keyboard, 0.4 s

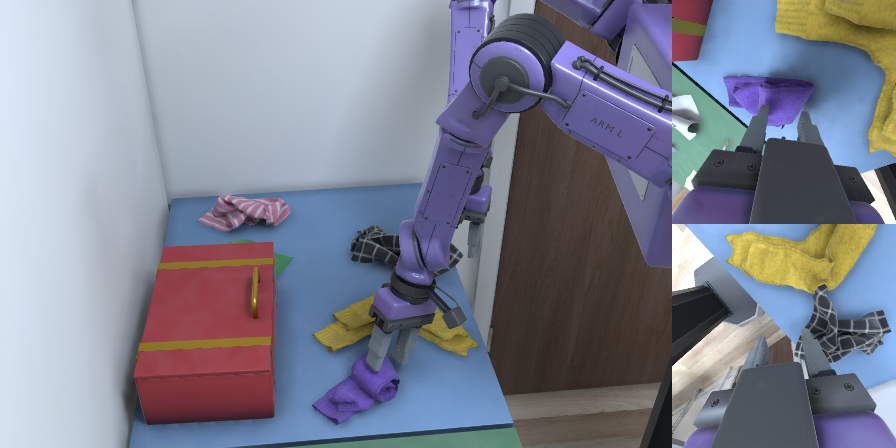R 200 771 1041, 0 100 1, -92 0 39, 48. L 68 840 835, -26 95 -17, 80 30 52, 43. Base. Camera 890, -1 57 82, 100 2 0

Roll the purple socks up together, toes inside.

L> f2
